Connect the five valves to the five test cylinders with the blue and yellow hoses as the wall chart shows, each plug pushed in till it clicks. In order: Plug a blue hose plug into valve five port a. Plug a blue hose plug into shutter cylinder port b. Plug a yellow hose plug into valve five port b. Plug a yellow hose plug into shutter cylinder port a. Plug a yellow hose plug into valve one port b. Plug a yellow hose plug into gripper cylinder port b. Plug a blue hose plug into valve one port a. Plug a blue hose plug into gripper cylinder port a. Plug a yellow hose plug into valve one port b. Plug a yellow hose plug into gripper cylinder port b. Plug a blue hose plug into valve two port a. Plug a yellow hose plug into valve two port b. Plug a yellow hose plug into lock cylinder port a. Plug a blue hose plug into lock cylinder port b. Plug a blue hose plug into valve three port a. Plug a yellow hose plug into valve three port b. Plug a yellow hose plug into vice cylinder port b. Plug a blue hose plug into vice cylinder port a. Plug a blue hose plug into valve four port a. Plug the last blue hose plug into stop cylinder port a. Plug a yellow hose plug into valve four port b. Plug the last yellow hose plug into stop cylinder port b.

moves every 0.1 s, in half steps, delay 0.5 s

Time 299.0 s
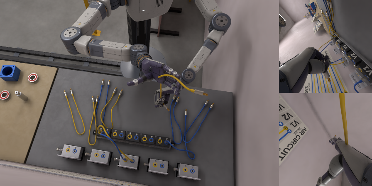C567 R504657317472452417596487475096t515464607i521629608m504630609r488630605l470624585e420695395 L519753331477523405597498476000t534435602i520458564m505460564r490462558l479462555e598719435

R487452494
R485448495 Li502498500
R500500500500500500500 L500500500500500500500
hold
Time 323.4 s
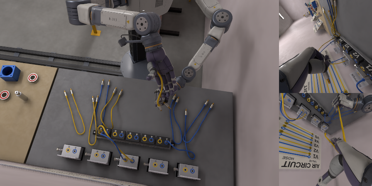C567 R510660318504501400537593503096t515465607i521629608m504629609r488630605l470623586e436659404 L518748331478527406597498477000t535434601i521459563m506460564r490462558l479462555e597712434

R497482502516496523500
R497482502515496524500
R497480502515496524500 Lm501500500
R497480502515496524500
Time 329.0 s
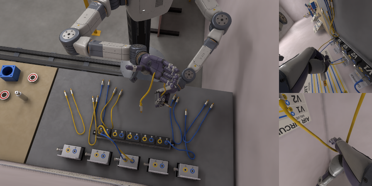C567 R502653328473425440591500459096t515465607i521629608m504629609r488630605l470623586e418699396 L519752331478524406597498476000t535435602i521458563m506460564r490462558l478462555e598717435

R497482499
R496480500 Lt499498499
R496478500
R496474500 Ll501499499
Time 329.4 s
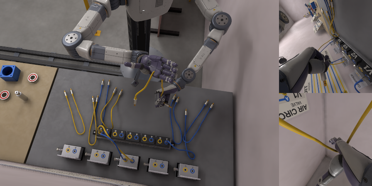C567 R501650331468418452590488459096t515465607i521629608m504629609r488630605l470623586e419702395 L519752331478524406597498476000t535435602i521458563m506460564r490462558l478462555e598716435

R496474500
R496472500
R494472499
R492470498 Li502499500
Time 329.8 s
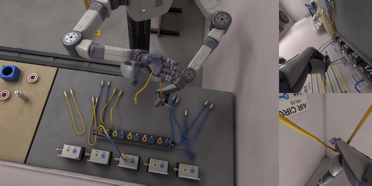C567 R501648331468418453590489459096t515465607i521629608m504629609r488630605l470623586e419701395 L519751331478525406597498476000t535435602i520458563m506460564r490462558l478463555e598715434

R492466498e503480501 Lt499499500
R490464499e501478502
R491462501 Lt499500500i502499501
R490460499 Ll500501500
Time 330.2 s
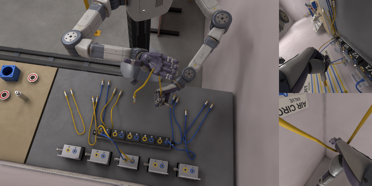C567 R501646331469417453590490459096t515465607i521629608m504629609r488630605l470623586e419701395 L518750331478526406597498477000t535434601i520459562m506460564r490462558l478462554e598714434

R489456497 Lt499501500
R487454498
R486452499 Li502499502
R486450499 Lt499502501m500499500
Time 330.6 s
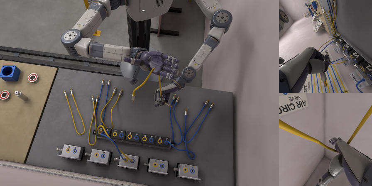C567 R501644331470416454591491459096t515465607i521629608m504629609r488630605l470623586e419699395 L518749331478527406597498477000t535433601i520458562m506460564r490462558l478462554e597712434

R484448501 Lt499502502
R484446501
R484446501 Lt499502502i503498503l500499500
R487452498 Li501500502m501500501
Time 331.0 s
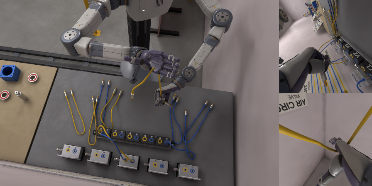C567 R501642331471416454591491459096t515465607i521629608m504629609r488630605l470623586e419698395 L518748331478527406597498477000t535433600i520458562m506460564r490462558l478463554e597711434

R486450499 Li499501500m502500502
R484448501 Ll501500500
R484448501 Lm504500503
R484446501 Lt499499500
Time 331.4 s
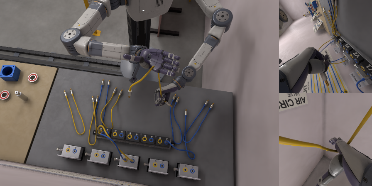C567 R501639331471416455591491459096t515465607i521629608m504629609r488630605l470623586e419697395 L518748331479528406597498477000t535434601i521457563m504460563r490462558l478463554e597710434

R483444499 Lm504500504
R483444499
R481444500 Lt499499499m504500504
R484448501 Lm504500504
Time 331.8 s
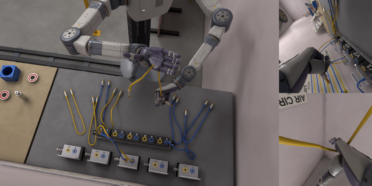C567 R501637331471416454591491459096t515465607i521629608m504629609r488630605l470623586e419696395 L518747331479528406597498477000t535436602i521458564m503460561r490462558l478462554e597710434

R495476496
R505502497 Lt499499499i499500499m502499502
Li499500498
Lt499498499
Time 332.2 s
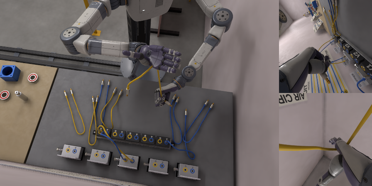C567 R501633331471416455591491459096t515465607i521629608m504629609r488630605l470623586e420695395 L519747331479528406597498477000t535435603i521458564m503460562r490462558l478462554e597710434

Lm500499501l499500500
hold
R502504499 Li500501497
hold
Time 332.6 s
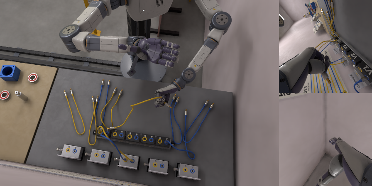C567 R498626332468418453590488458096t515465607i521629608m504629609r488630605l470623586e420692396 L519752331478525406597498476000t535435602i521458565m507460565r490462558l478462554e598716434

Lm500500501l501501500
hold
Lt499499500m500500501
hold
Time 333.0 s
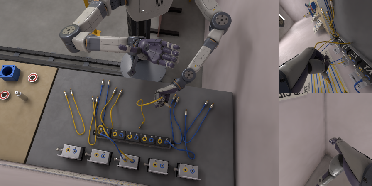C567 R498627331468418453590488458096t515465607i521629608m504629609r488630605l470623586e420692396 L519752331478524406597498476000t535434602i521457565m507460564r490462558l478462554e598717435

Li499501497m500499500
Ll501499500
hold
Lt499499499
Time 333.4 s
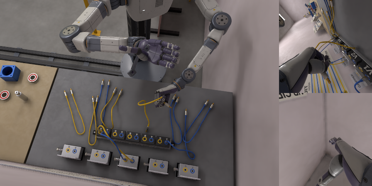C567 R498627331468418452590488458096t515465607i521629608m504629609r488630605l470623586e420692396 L519752331478524406597498476000t535434602i521458564m506460564r490462558l478463555e598717435

Li500501497m500500501
Lt499499498
hold
hold
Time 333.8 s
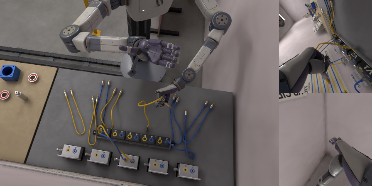C567 R498627331468418452590488458096t515465607i521629608m504629609r488630605l470623586e420692396 L519752331478524406597498476000t534435602i520458564m506460564r490462558l478463555e598717435

Ll500500499
hold
Lt499499500i500500498m501499501
hold
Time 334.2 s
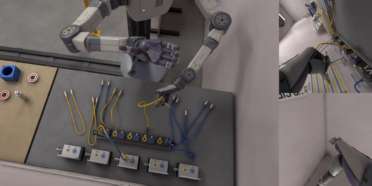C567 R498627331468418452590488458096t515465607i521629608m504629609r488630605l470623586e420692396 L519752331478524406597498476000t534435602i520458563m505460564r490462558l479462555e598717435

hold
hold
Ll500500501
hold
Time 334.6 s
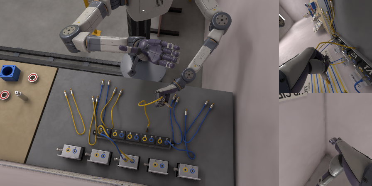C567 R498627331468418452590488458096t515465607i521629608m504629609r488630605l470623586e420692396 L519752331478524406597498476000t534435601i520458563m505460563r490462558l478462554e598717435

hold
hold
hold
hold
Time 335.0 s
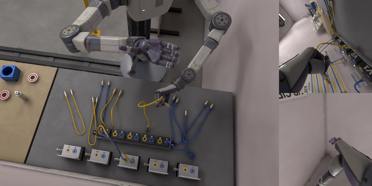C567 R498627331468418452590488458096t515465607i521629608m504629609r488630605l470623586e420692396 L519752331478524406597498476000t534435602i521458563m505460563r490462558l478462554e598717435

Rt501502503i499497504m500491504r500498502l500501499
Rt504509509i497489510m499457506r499478509l500493507
Rt501516513i495483513m501427487r500431500l504458520 Lm501499502
Rt500518511i495481511m502433468r501420472l508425503 Ll500501499
Rt500514507i497486507m501462464r503443455l508429467 Lt500499500
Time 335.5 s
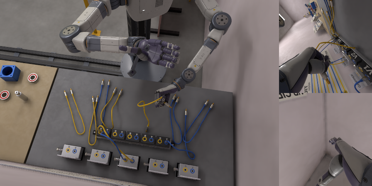C567 R498627331468418452590488458096t515465607i521629608m504629609r488630605l470623586e420692396 L519752331478524406597498476000t534435602i521458563m505460563r490462558l478462555e598717435

Rt499508503m501487480r502480467l503463458 Li500500498
Ri500498501m501497492r501496484l501493474 Lm500499502
Rm500498495l501500491
R497502502502500499500t499512502i500494502m500499496r500499496l501499496 L501498502l500499500
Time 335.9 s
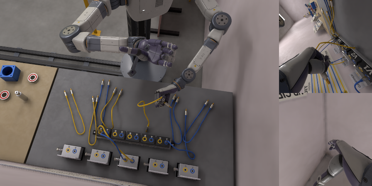C567 R498627331468418452590488458096t517473616i518619617m505582613r487597615l471609598e420692396 L519752331478524406597498476000t534435602i521458564m505460563r490462558l478462555e598717435

R484510508507500496500t500516500i500488502 L501492509
R469520514514500492500t500515497i500488501e473496514 L502486515
R453530522522500486500t500510492i500489496 L502478522
R442536528529498482500t501512485i500490490 L503474528
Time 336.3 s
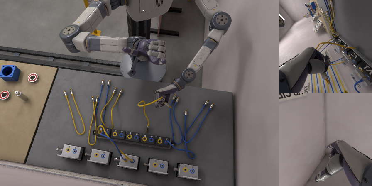C567 R498627331468418452590488458072t516488623i515606624m506544578r490541570l478540564e420692396 L519752331478524406597498476000t535435602i521458564m506460564r490462558l478463554e598717435

R441538529532498480500t501511486i501487483 L503470536
R443540526534498479500t501512491i501489487 L505468542l501500501
R447538525534498479500t500509496i501490493 L505464551m501499501
R452538525534498479500i501491498 L505466558
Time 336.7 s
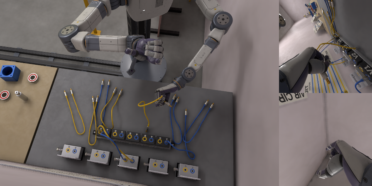C567 R495630332465421449590488458050t515504623i515594626m506544574r490540566l479539560e418692397 L519751333478524406597498476000t535435602i521458564m505460564r490462558l478462554e600716435

R456536525534498479500t501507499i501494499 L503472562t499499499
R457538522534498479500t501505500i501495500 L502482564
R458538519534498479500t500497500i500498499 L501496567i500501498
R459536518534498479500t500504498i501490496m500500498r500501498l500501498 L499510567
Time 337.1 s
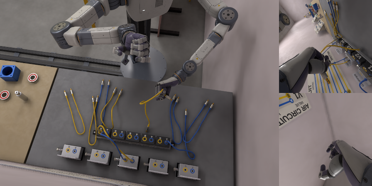C567 R483638337457440433589486456027t517518608i516577609m506544574r490540566l479539560e408693402 L520745339478524406597498476000t535435602i521458564m505460564r490462558l478462554e606711438

R462536519534498479500t500501500i500498500m501500500r500501500l500501500 L496530559l500500499
R464534518534500479500m500500501 L498544546504502500500
R464536515534500479500t500503499i500498500m500500501r500500499l501500500 L498556532512502497500m501500502
R464536515536498478500t500500501i500501501r500499500l500499500 L498558520520502495500
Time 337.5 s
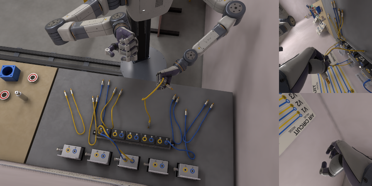C567 R474647342452464420588484454014t517527606i517568608m506543574r490540566l479539560e401694408 L520739352478524406597498477000t535434602i521458564m505460564r490462558l479462555e614707444

R464538515536498478500t500500501e473498528 L497554511524504493500
R466536517534498479500r500500501 L498548504524504493500l500501500
R467536515534498479500 L498546501525504494500
R469536514534498479500 L500544500525504494500
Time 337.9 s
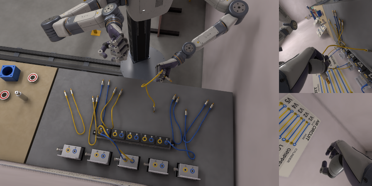C567 R466656345450491414586482451011t517528606i518564607m507543574r490541566l478540560e396695412 L520744364477525406597498476000t535434601i521458564m505460564r490462558l478462554e619712449

R470538512537498480500 L501542497525504494500m500499501
R470538512535496481500 L500540496524502493500
R468540513534496479500 L499542494524502493500
R468540513534498479500 L498542492525504494500l500499500
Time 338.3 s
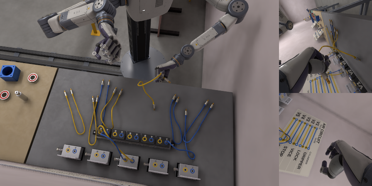C567 R459664349452520415584482448010t517529607i518565608m506543574r490540566l478539560e391695418 L520756367477539411596498474000t535434602i521458564m506460564r490462558l478462554e617707447

R470542512534498479500 L498544492525504494500
R473542510534498479500 L499542491522502494500
R471544511534498479500 L500540493519502493500l501500500
R471544511534498479500 L499536494516502495500
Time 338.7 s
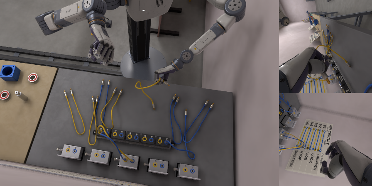C567 R453673352458547422582483446011t517529607i518565608m506543574r490540566l478539560e387696422 L520765367476555420596498471000t535434602i521458564m505460564r490462558l478463554e611699442

R471544511534498479500 L499530494512502497500
R473546510535498481500 L500526496511502498500
R473548510535498481500 L500522496508500498500
R473550510534498479500 L498516497i499501498e492510495
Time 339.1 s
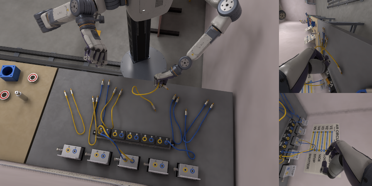C567 R447683355468569435581484443011t517529607i518565608m506543574r490540566l478539560e383699428 L519774366477568430595499469000t535434602i521458564m505460564r490462558l478462554e601693436

R471552511534498479500 L499508498502500499500e499508498
R472552512534496479500 Le503504501
R474556511534496479500 Lm501500501
R473558510534498479500
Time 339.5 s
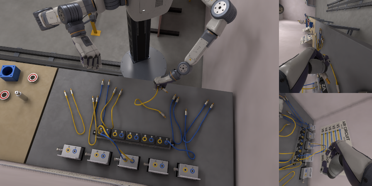C567 R441693358480587454579487441011t517529607i518565608m506543574r490540566l478539560e379701433 L519781365478575438594500467000t535434602i521458564m505460564r490462558l479462554e594693433

R471564511535498481500
R471568513535498481500
R471570513534498479500
R472570512532498480500 Li500500498
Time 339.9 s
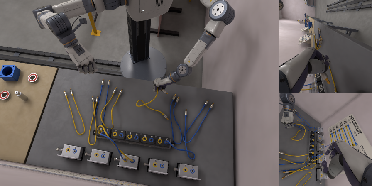C567 R437702360493596473579489439011t517529607i518565608m506543574r490540566l478539560e377703438 L519784365479577439594500467000t535435602i520458564m505460564r490462558l479462554e592695432

R477564512527498483500 Lm501499501l499500500
R480556510520498487500
R486544508515500491500
R491530505510500494500
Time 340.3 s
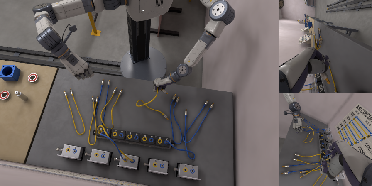C567 R432715363507600498579493439011t517529607i518565608m506543574r490540566l478539560e375705443 L519784365479576439594500467000t535435602i520458564m505460564r490462558l479462554e593695432

R495516503505500497500
Lt500500501l501500500
hold
Li500501498
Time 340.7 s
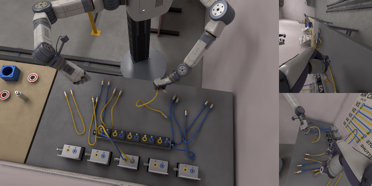C567 R427729367521596520579495439011t517529607i518565608m506543574r490540566l478539560e374705446 L519783365479576439594500467000t535435602i520458564m505460564r490462558l478462555e593695432

Lt500499499
hold
R500498500
R500496500 Lt499499499
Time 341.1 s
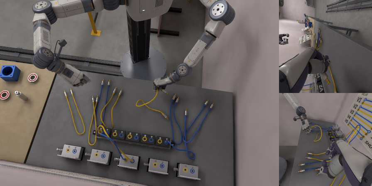C567 R426734368524594525579496439011t517529607i518565608m506543574r490540566l478539560e374705446 L519783365479576439594500467000t535435602i520458564m506460564r490462558l478462555e593695432

hold
Lt499499499
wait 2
L494504494
L483508484e485520491
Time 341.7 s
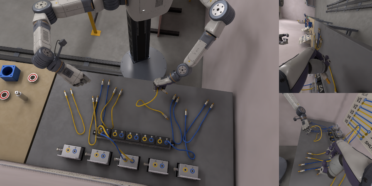C567 R426733368524594525579496439011t517529607i518565608m506543574r490540566l478539560e374705446 L519783365479576439594500467000t535435602i521458564m506460564r490462558l478462555e593695432

L471514476e475530487
L464518468e467536485
L463518466e462538484
L465516470e464534487
L471512476e470530490
L479508480e480524494
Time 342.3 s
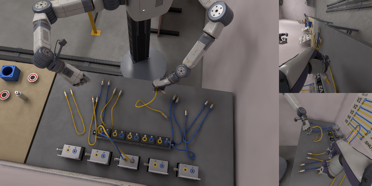C567 R426733368524594525579496439011t517529607i518565608m506543574r490540566l478539560e374705446 L517784363479577439594500467000t535435602i521458564m506460564r490462558l478462555e591696432

L485506488
L494502494
Li500500499
hold
